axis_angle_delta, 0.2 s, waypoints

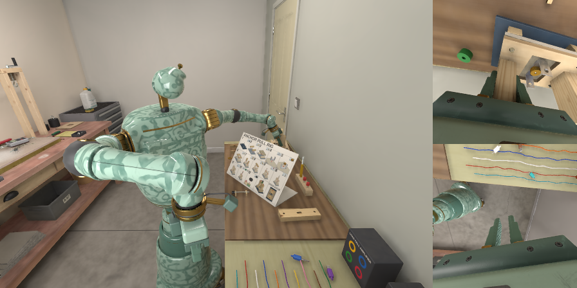R 585 -232 353, 0 0 -100, 91 -41 0, 17. L 119 853 123, 34 30 -89, -66 75 0, 34. Base. Camera 870 -389 765, -70 58 -41, 65 76 -5

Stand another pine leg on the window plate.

right position: 0.0 0.1 0.0; rotation: -0.97 0.25 -0.02 0.1
left position: 0.1 0.1 -1.2; rotation: -0.10 0.09 0.99 0.5; gripper: 2.3
base: 0.0 0.0 0.0
